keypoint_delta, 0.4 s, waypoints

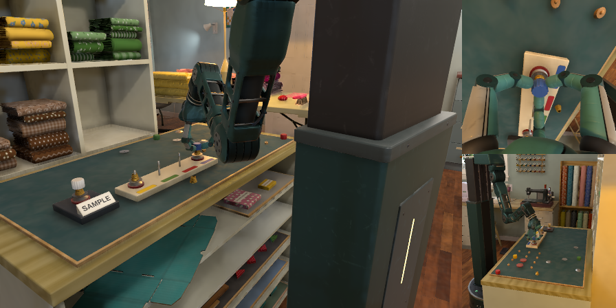R -110 304 958, 0 100 0, 58 0 -81, 24, tips 0 -20 136, 18 11 137, -18 10 137. Base. Camera 1145, 0 32 95, 100 1 0

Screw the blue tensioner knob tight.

R501500500497500503503500494t500497499i502501499m498501499
